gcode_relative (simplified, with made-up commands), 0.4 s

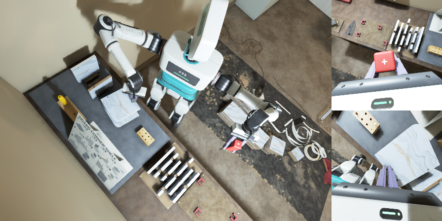R 357 -187 197, 0 -1 -100, 32 -95 1, 6. L 385 423 372, 43 7 -90, 17 -99 0, 42. Base. Camera 758 36 1317, -37 -1 -93, -47 86 18

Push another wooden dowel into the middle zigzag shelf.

T1 G91 G1 X-0.2 Y-0.1 Z0.5 A0.0 B0.0 C0.0 S18.2
T2 G91 G1 X0.0 Y0.0 Z0.0 A0.0 B0.0 C0.0 S31.8
